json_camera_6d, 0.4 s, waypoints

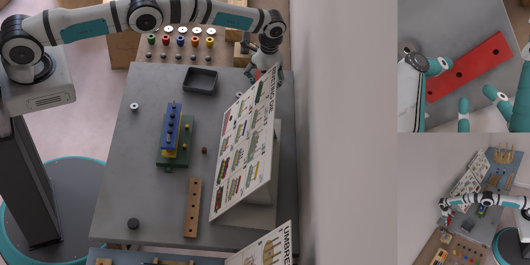R 229 -179 1800, 0 62 78, 100 1 -1, 61, tips 0 -39 146, 113 -37 129, 23 31 147, -23 31 147, -110 -36 132. Base. Camera 1346, 0 -62 -79
{"arm": {"position": [0.229, -0.179, 1.800], "rotation": [0.016, -0.783, 0.622, 1.000, 0.013, -0.009], "gripper": 0.061, "thumb": [0.000, -0.039, 0.146], "index": [0.113, -0.037, 0.129], "middle": [0.023, 0.031, 0.147], "ring": [-0.023, 0.031, 0.147], "little": [-0.110, -0.036, 0.132]}, "base": [0.000, 0.000, 0.000]}

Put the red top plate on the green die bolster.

{"arm": {"position": [0.222, -0.170, 1.797], "rotation": [0.016, -0.783, 0.621, 1.000, 0.011, -0.012], "gripper": 0.062, "thumb": [0.000, -0.039, 0.146], "index": [0.113, -0.037, 0.128], "middle": [0.023, 0.031, 0.147], "ring": [-0.023, 0.031, 0.147], "little": [-0.113, -0.037, 0.128]}, "base": [0.000, 0.000, 0.000]}
